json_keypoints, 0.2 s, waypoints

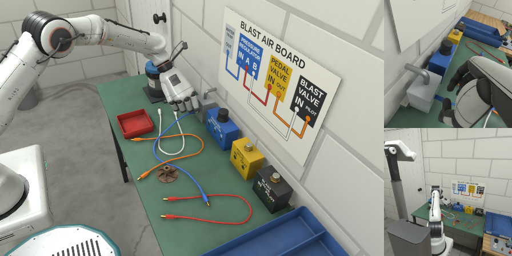R 763 191 72, 33 4 -94, 0 -100 -5, 9, tips 24 45 155, 25 88 156, 9 62 98, -14 58 87, -31 57 79. Base. Camera 353 -635 796, 33 66 -67, 90 -44 1
{"arm": {"points": [723.9, 186.4, 185.5, 763.5, 205.7, 73.0, 763.5, 177.2, 71.7], "thumb": [23.9, 45.3, 154.7], "index": [25.0, 88.0, 156.5], "middle": [9.3, 62.4, 98.3], "ring": [-14.3, 58.1, 86.7], "little": [-31.0, 56.8, 79.0]}, "base": [0.0, 0.0, 0.000]}

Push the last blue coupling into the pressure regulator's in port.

{"arm": {"points": [714.8, 192.7, 191.9, 756.8, 205.6, 79.5, 756.6, 178.6, 79.5], "thumb": [23.6, 45.6, 154.7], "index": [24.9, 88.2, 156.4], "middle": [9.3, 60.4, 103.3], "ring": [-14.3, 57.4, 92.3], "little": [-31.0, 56.8, 81.0]}, "base": [0.3, 0.0, 0.000]}
